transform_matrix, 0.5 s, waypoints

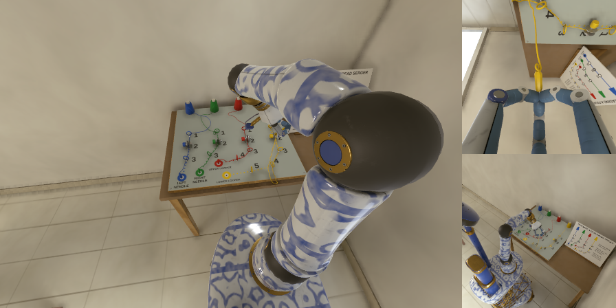R 425 -107 1035, 3 -70 -72, 88 -32 35, 0, tips 0 -7 133, 7 4 134, -6 4 132. Base. Head -6 51. Camera 15 142 1427, 62 -7 -78, -11 -99 0
matrix: 0.474 0.880 0.031 0.425 0.640 -0.320 -0.698 -0.107 -0.604 0.351 -0.715 1.035; gripper: 0.000; thumb: 0.000 -0.007 0.133; index: 0.007 0.004 0.134; middle: -0.006 0.004 0.132
base: 0.000 0.000 0.000
head: -0.113 0.897

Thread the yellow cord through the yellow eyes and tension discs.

matrix: 0.492 0.870 0.020 0.425 0.460 -0.240 -0.855 -0.099 -0.739 0.430 -0.519 1.044; thumb: 0.000 -0.004 0.131; index: 0.004 0.000 0.130; middle: -0.003 0.002 0.131
head: -0.111 0.897
